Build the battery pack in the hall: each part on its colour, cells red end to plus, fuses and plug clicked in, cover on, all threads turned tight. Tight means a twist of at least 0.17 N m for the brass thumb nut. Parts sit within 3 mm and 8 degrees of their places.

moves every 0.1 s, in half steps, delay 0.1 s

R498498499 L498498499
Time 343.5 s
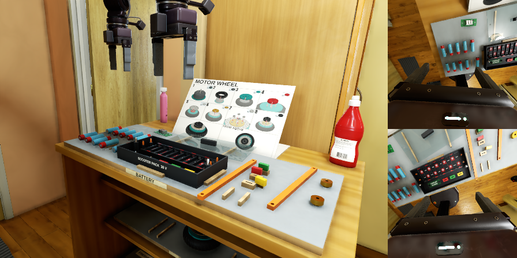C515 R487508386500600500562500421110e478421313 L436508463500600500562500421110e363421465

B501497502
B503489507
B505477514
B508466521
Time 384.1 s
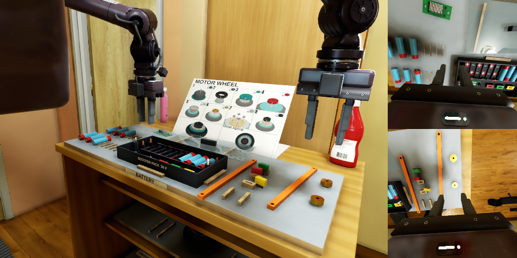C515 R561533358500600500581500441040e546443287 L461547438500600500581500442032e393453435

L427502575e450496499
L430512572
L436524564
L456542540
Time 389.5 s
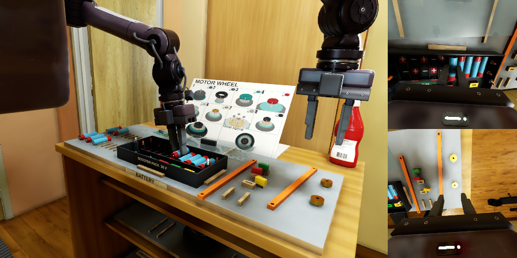C515 R561534358500600500581500441040e546443287 L492561405517598488579479442017e413465431

hold
L497496500501500501500
L497486500513500518500
L497474500524500532486
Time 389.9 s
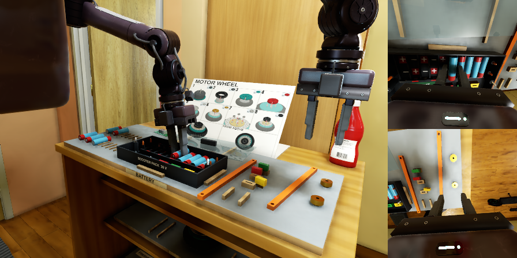C515 R561534358500600500581500441040e546443287 L491561405514598489580482442023e414465431

L500478497517500525500
L499490499507500510500
hold
L493500501
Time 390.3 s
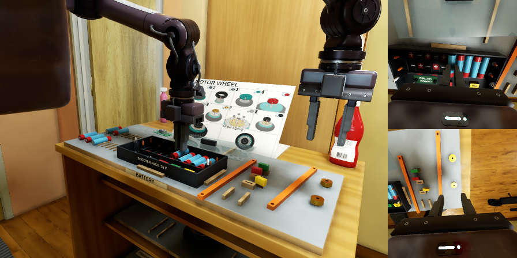C515 R562534357500600500581500441040e546443287 L492557405499600500581500441008e426460425

L494508500
L499516499
L500520497
L499524499e507508496
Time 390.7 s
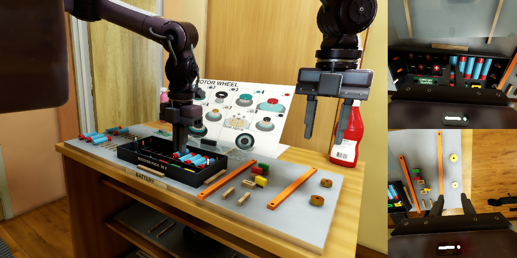C515 R561533358500600500581500441040e546443288 L492559405500600500581500441009e426461425

L496526498
L496528498
L496530498
hold
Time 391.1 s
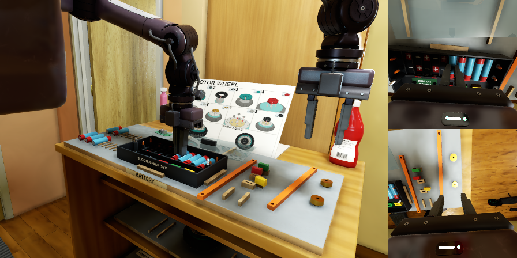C515 R561533357500600500581500441040e546443288 L492561405500600500581500441009e427462424

hold
hold
L491492502
L483456505500500500523
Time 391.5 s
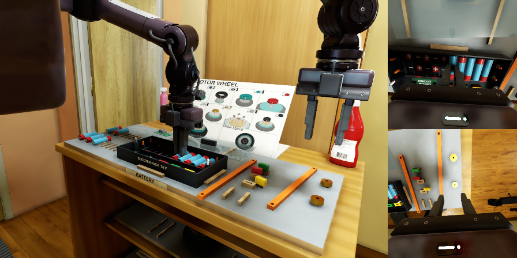C515 R561534357500600500581500441040e546443288 L492561405500600500581500441009e427462424

L461430517
L431428528e428454531
L408454538e414466533
L399482546e407484531
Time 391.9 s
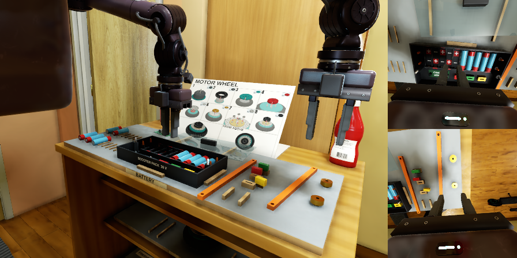C515 R562533358500600500581500441040e546443287 L482548410500600500581500441027e417455428

L399498549e403496527
L400500551e401500520
L399500549e398502512
L399498546e398502504
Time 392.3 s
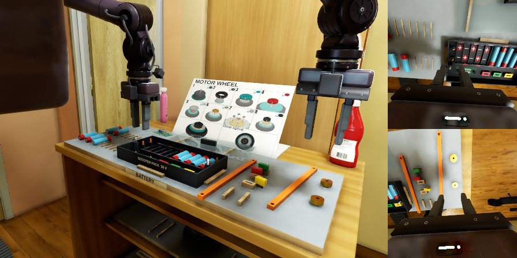C515 R561534358500600500581500441040e546443288 L459547421500600500581500441032e394453434

L396498546e398504495
L397500548e400508488
L400510548e406516483
L409524543e420520481
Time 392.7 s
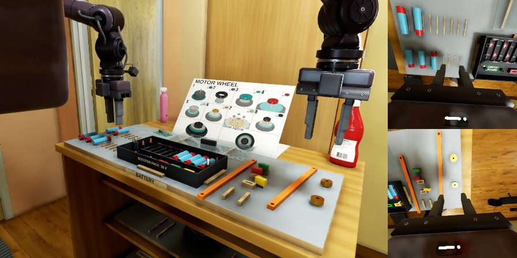C515 R561533358500600500581500441040e546443287 L437547432500600500581500441032e370454433

L439542528
L471552513
L490536504
L497512500500500500500
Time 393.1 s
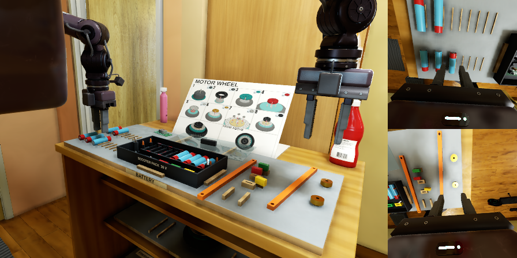C515 R561533358500600500581500441040e546443288 L426557437500600500581500441032e358459431

hold
hold
L499498499
hold
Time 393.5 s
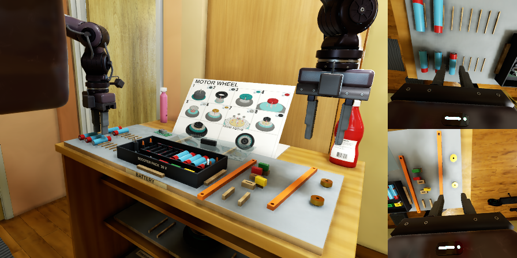C515 R561533358500600500581500441040e546443287 L426557437500600500581500441032e358459431

hold
L501498499
hold
hold
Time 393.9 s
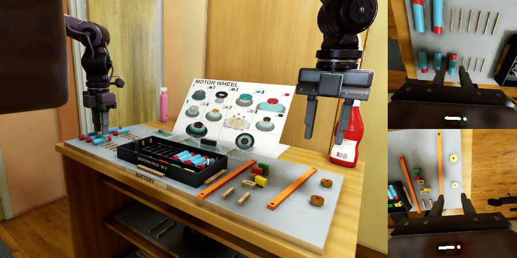C515 R561533358500600500581500441040e546443288 L426557437500600500581500441032e358459431

hold
L497514497
L497530497
L497534497
L497526497
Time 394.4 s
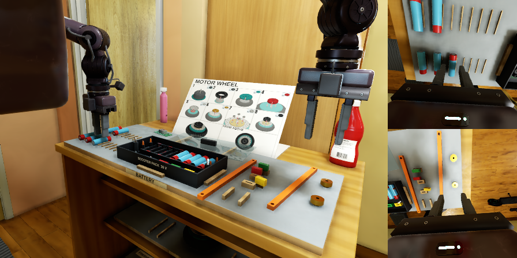C515 R561533358500600500581500441040e546443287 L426560437500600500581500441032e359460431

L499514499
hold
hold
L497498497500500500469
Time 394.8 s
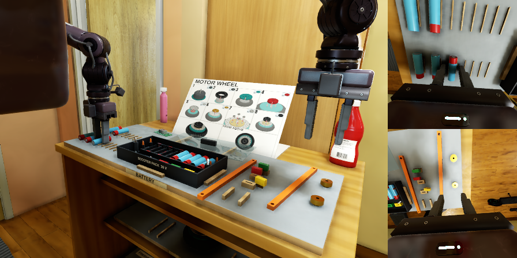C515 R561533358500600500581500441040e546443287 L426564437500600500581500441032e360462432

hold
hold
hold
hold
hold
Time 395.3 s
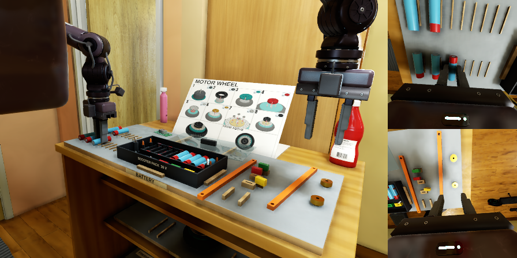C515 R561533358500600500581500441040e546443287 L426564437500600500581500441018e360462432

hold
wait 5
L500464497
L506428495e492470494
L526414484499500499500e510464499
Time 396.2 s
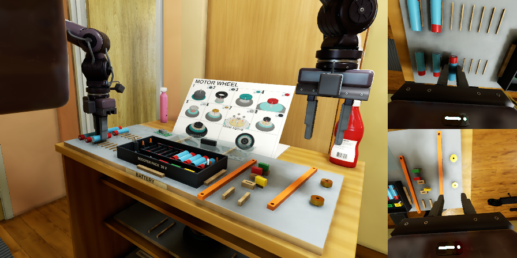C515 R561534358500600500581500441040e546443287 L426559437500600500581500441017e359461431

L551420473497500497500e528468507
L575448461495500494500e556474514
L591476455493500493500e576484518
L600492452495500491500e583492517
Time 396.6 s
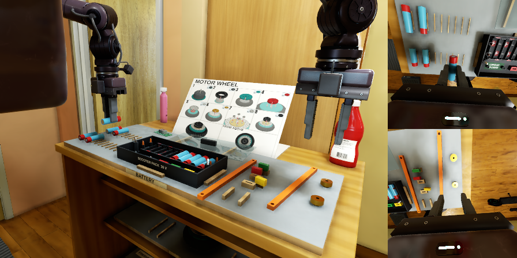C515 R561533358500600500581500441040e546443288 L439545430503600497581496441017e364454432

L599498451495500491500e584496512
L597500449495500491500
L597498449493500490500
L596498451493500490500
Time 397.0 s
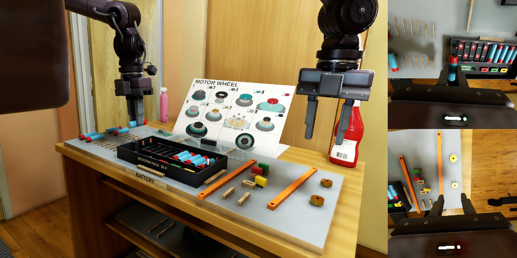C515 R561534358500600500581500441040e546443287 L462545420509599493580489442017e383453435

L596502453495500491500e584508494
L588522457495500491500e583516490
L577542462496500493500e573530491
L546556477497500494500e548538494
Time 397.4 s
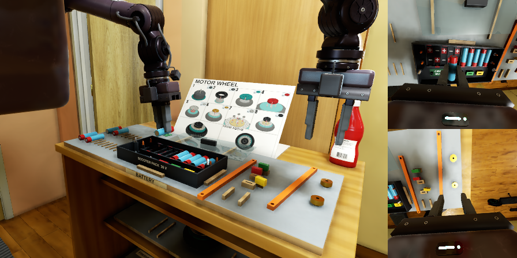C515 R561534358500600500581500441040e546443287 L482548410515598488580481442017e401455434

L517558489e527536497
L499538499e508524500
Le503506500
hold
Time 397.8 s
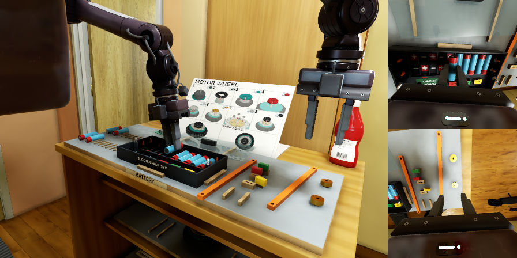C515 R561534358500600500581500441040e546443287 L487558408517598488579479443017e408462433

L497498500
hold
hold
hold
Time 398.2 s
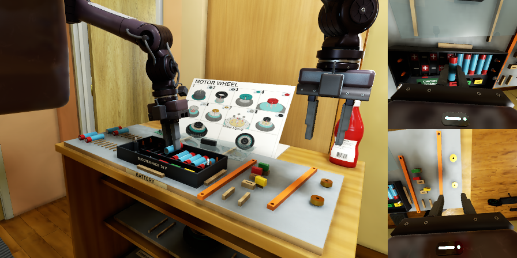C515 R561534358500600500581500441040e546443287 L487558408517598488579480443017e408462433

L496498501
hold
hold
hold
L497510500
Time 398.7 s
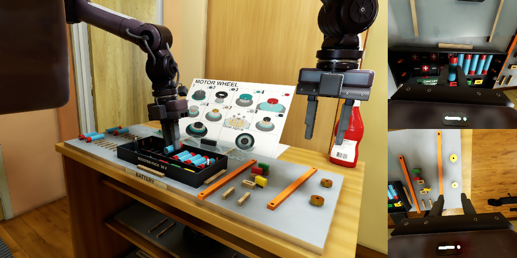C515 R561534358500600500581500441040e546443287 L487558408517598488579479443017e408462433

L499522501499500499510
L499516501499500499506
L496504501500500500500
hold
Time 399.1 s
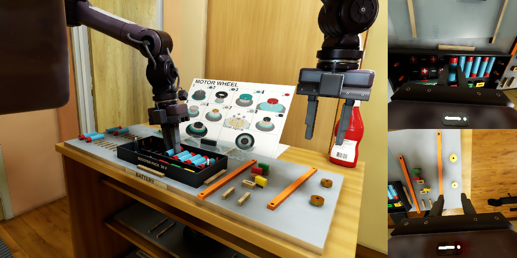C515 R561534358500600500581500441040e546443287 L487561408517598487579479443017e408464433

L496496498503500503500
L499486499513500518500
L500476500524500532487
L500478500519500524500
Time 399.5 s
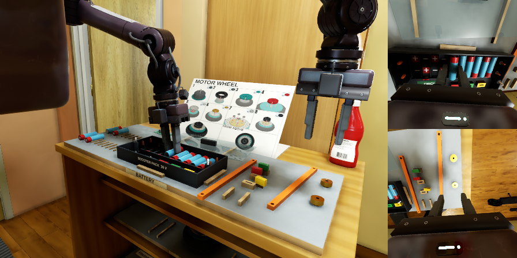C515 R561533358500600500581500441040e546443287 L487560408511599491580486442023e413462431

L499490499507500510497
hold
L491500502500500500505
hold
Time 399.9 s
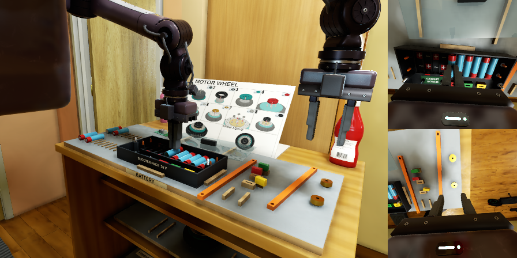C515 R562534357500600500581500441040e546443287 L488557408499600500581500441005e421459427

hold
hold
hold
hold
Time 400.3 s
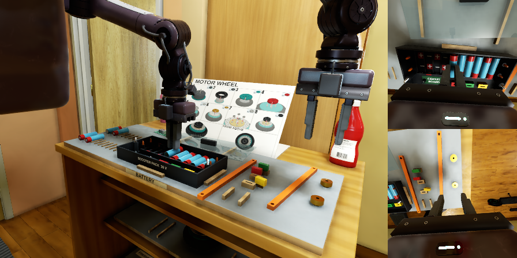C515 R561534358500600500581500441040e546443287 L487558408500600500581500441010e421459427

L497500500
L497508500
L497516500
L497520500
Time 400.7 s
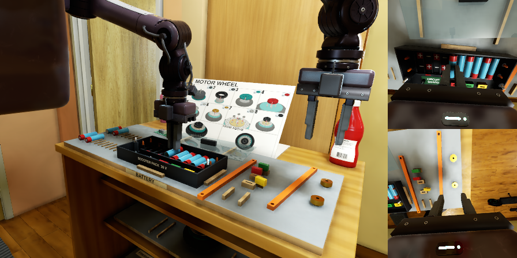C515 R561533358500600500581500441040e546443287 L487558408500600500581500441010e422460427

L496522498e506506497
L496524498
L499502501
hold
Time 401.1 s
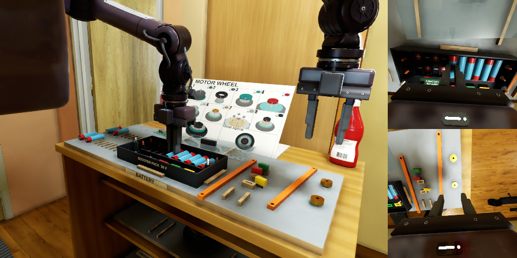C515 R561533358500600500581500441040e546443287 L487561408500600500581500441010e422461427

hold
hold
hold
L493466504
L483436508500500500522
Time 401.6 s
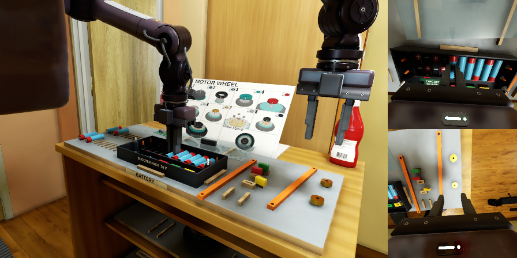C515 R561534358500600500581500441040e546443287 L487560408499600499581500441010e422461427

L458434516
L432450529
L417470540e420478525
L410490544500500500500e413486523
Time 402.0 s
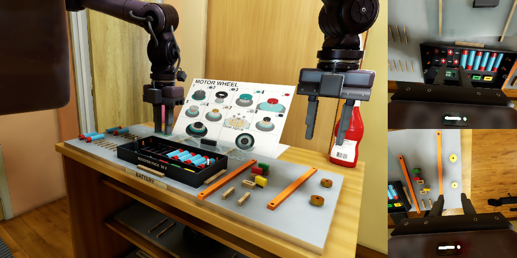C515 R561534358500600500581500441040e546443287 L477547414500600500581500441032e411455431

L407500544e411496519
L407500544e412502513
L407500544e411498506
L407500544
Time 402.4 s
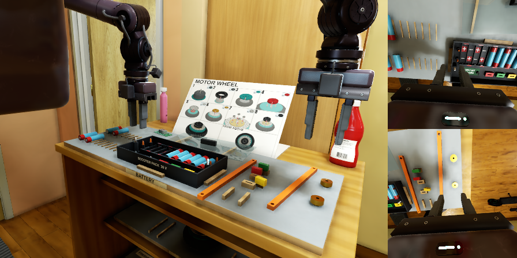C515 R561534358500600500581500441040e546443287 L457547424500600500581500441032e391453435

L407498544
L407500544
L409500545
L409502543
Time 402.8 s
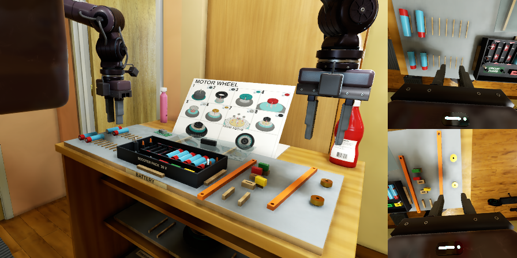C515 R561533358500600500581500441040e546443287 L437547434500600499581500441032e369454433

L413512541501500499500e425514474
L423528538
L449542525
L476548509
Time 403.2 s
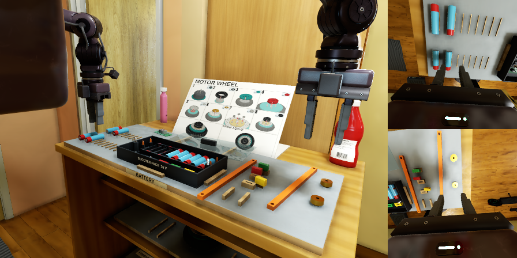C515 R561533358500600500581500441040e546443287 L419552442501600500581499441032e351458428

L496530501
L501508499
L500498497
L497498497
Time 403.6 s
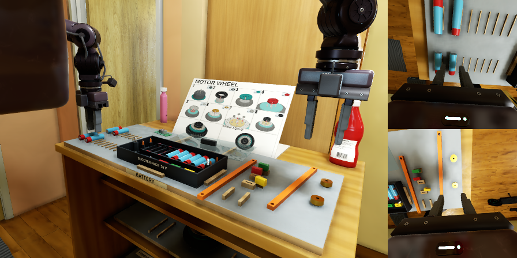C515 R561534358500600500581500441040e546443288 L418557443501600500581499441032e351461428

L497502497
L497514497
L497526497501500501500
L500530497
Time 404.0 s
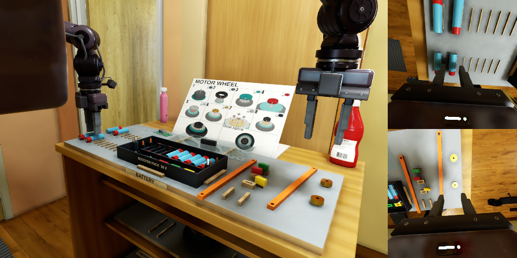C515 R561533358500600500581500441040e546443287 L418559443500600500581500441032e351461428

L500526497
L497514497
hold
hold
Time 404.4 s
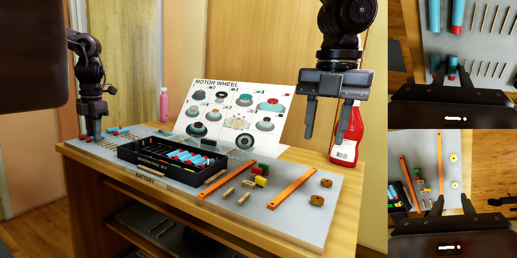C515 R561534358500600500581500441040e546443288 L418564443500600500581500441032e352463429

L499498499500500500469
hold
hold
L499498499
hold
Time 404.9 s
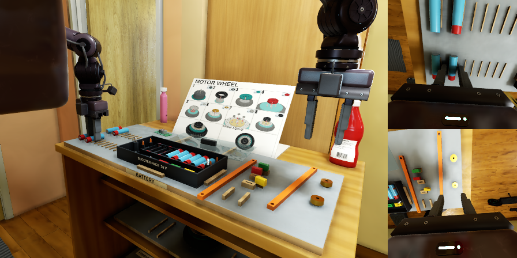C515 R561533358500600500581500441040e546443288 L418564443500600500581500441021e352463429

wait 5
L500498497
hold
hold
hold
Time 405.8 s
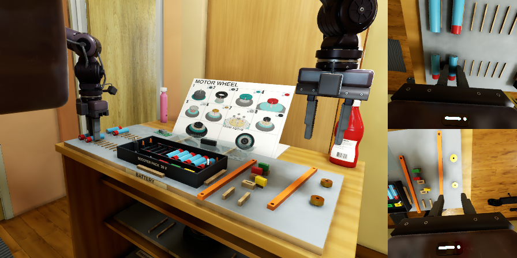C515 R561533358500600500581500441040e546443288 L418564443500600500581500441017e352463429

L500466497
L504432496
L520418487499500499500
L541422476497500497500
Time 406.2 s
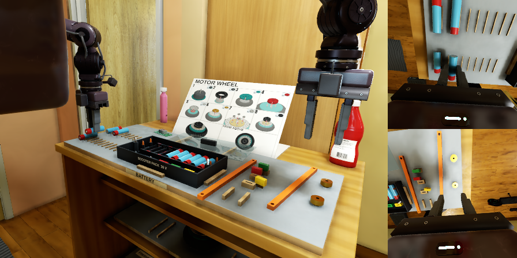C515 R561533358500600500581500441040e546443288 L419555442500600500581500441017e351461428

L565444465496500496500
L584470459495500494500
L591490455495500494500e575484526
L591496455493500493500e578482521
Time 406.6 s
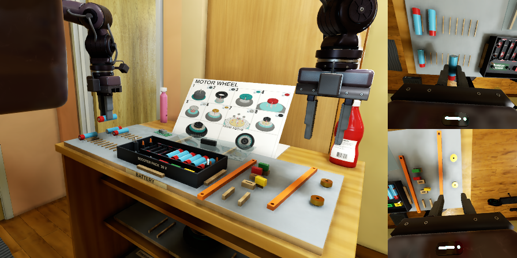C515 R561533358500600500581500441040e546443288 L435544435504600497581495441017e359457431

L590498453495500491500
L589498452495500491500
L589498452495500491500
L590500456496500493500
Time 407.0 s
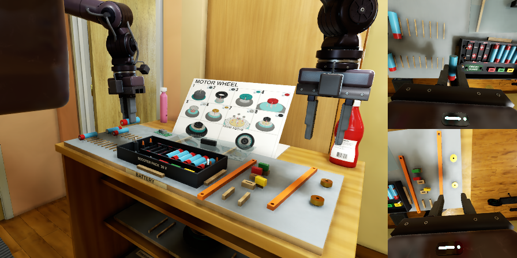C515 R561533358500600500581500441040e546443287 L455544424509599493580489442017e376454435

L591500455495500491500e582502501
L588504455495498491500e578504497
L578524458496498493500e572518496
L564546466497500494500e564530496
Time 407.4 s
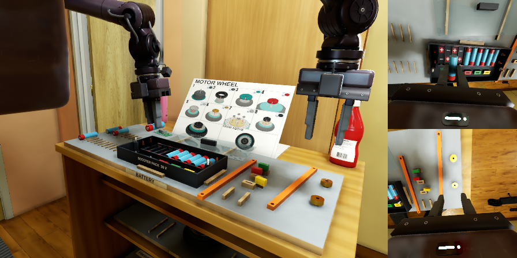C515 R561534358500600500581500441040e546443287 L475546415514598490580482443017e393455435

L539556481
L513554494499500496500
L500532500
L494510500
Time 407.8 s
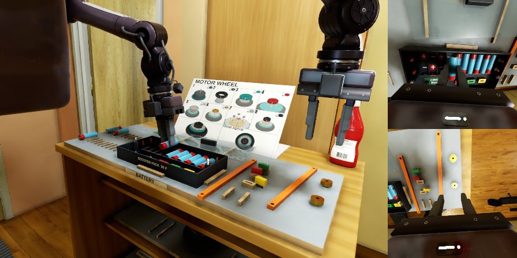C515 R562534358500600500581500441040e546443287 L483557411517598488580479443017e403462434

hold
hold
L496510501
L494520503500502503510
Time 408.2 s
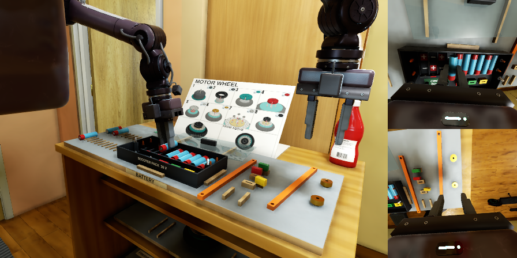C515 R561533358500600500581500441040e546443287 L483558411517598488580479443017e403463434

L496516501500502500506
L497504500500500500500
hold
L497496500503500503500
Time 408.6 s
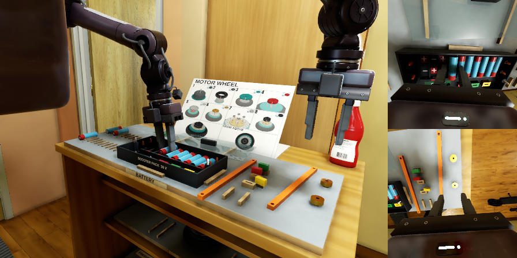C515 R561534358500600500581500441040e546443287 L483561411516598488579480443027e404465434

L497486500513500518500
L499476501524500532487
L501480499517500525500e574472468
hold
